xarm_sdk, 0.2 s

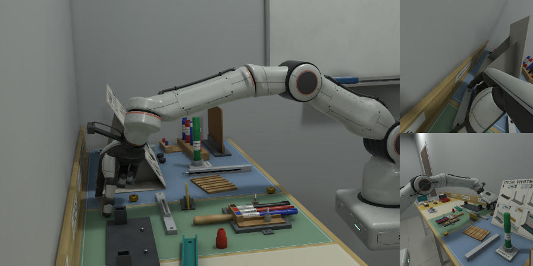R 866 100 19, 27 7 -96, 25 -97 0, 87, tips 22 -8 176, 21 140 178, 9 62 105, -14 57 94, -30 56 84. Base. Camera 683 1458 483, -5 -98 -21, -100 6 -3
arm.set_servo_cartesian([866.3, 99.9, 18.6, -179.9, -16.3, 14.6])
arm.set_gripper_position(543)
arm.move_thumb(22.0, -7.7, 176.3)
arm.move_index(21.5, 139.6, 177.8)
arm.move_middle(8.8, 61.8, 105.2)
arm.move_ring(-14.1, 56.8, 93.7)
arm.move_little(-30.1, 55.8, 84.4)
base.move(0.0, 0.0, 0.0)

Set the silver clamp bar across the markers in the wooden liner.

arm.set_servo_cartesian([866.4, 99.2, 16.9, -180.4, -16.3, 14.7])
arm.set_gripper_position(436)
arm.move_thumb(21.0, 8.9, 179.2)
arm.move_index(21.5, 125.5, 180.8)
arm.move_middle(8.8, 60.8, 100.2)
arm.move_ring(-14.1, 56.9, 89.5)
arm.move_little(-29.6, 56.4, 80.2)
base.move(0.0, -0.1, 0.0)
